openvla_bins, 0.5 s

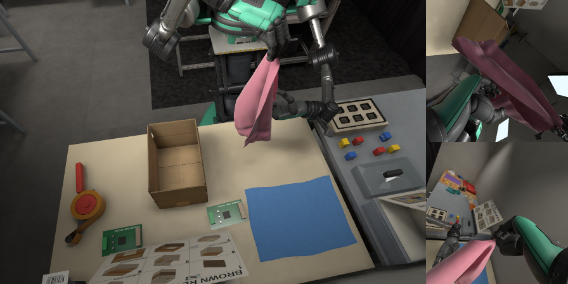R 136 -209 538, 35 59 72, 87 8 -49, 0, tips 14 58 117, 22 55 126, 4 52 124, -12 49 122, -28 51 110. L 182 -139 728, -63 -51 -58, 77 -43 -46, 31, tips 15 -24 124, 21 -70 125, 4 -70 125, -13 -71 122, -27 -73 109. Base. Camera 1711, 0 -51 -86

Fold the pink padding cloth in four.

128 128 128 128 128 128 0 128 128 128 128 128 128 128 128 128 128 128 128 128 128 128 119 122 117 128 128 128 82 128 128 128 128 128 128 128 128 128 128 128 128 128 128 128 128 128 128
